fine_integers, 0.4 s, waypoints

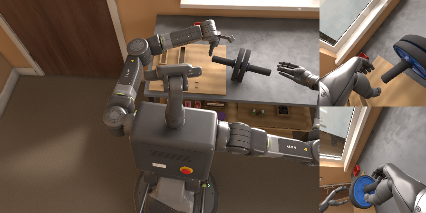R 527 -430 899, 21 98 -1, 80 -18 -58, 57, tips 15 11 124, 21 83 125, 4 83 125, -13 83 122, -27 85 110. L 590 -106 902, -8 3 -100, -97 25 8, 57, tips 15 -10 124, 21 -82 125, 4 -83 126, -13 -83 122, -27 -85 109. Base. Camera -350 -86 1967, 47 15 -87, 19 -98 -7
52684,-42978,89865,-15423,-5993,-9095,5702,1500,1059,12416,2146,8252,12529,416,8272,12531,-1263,8343,12209,-2747,8537,10952,59047,-10585,90169,18996,-24452,-1105,5743,1517,-1036,12426,2089,-8250,12539,357,-8308,12573,-1298,-8317,12197,-2732,-8490,10922,0,0,0

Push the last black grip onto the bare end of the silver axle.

52637,-43721,91755,-15405,-5986,-9091,5718,1521,1113,12422,2143,8246,12532,421,8282,12577,-1259,8362,12211,-2726,8546,10955,59202,-9935,92097,18978,-24461,-1164,5784,1525,-1052,12463,2084,-8258,12538,361,-8320,12572,-1264,-8305,12195,-2725,-8508,10918,-6,1,0
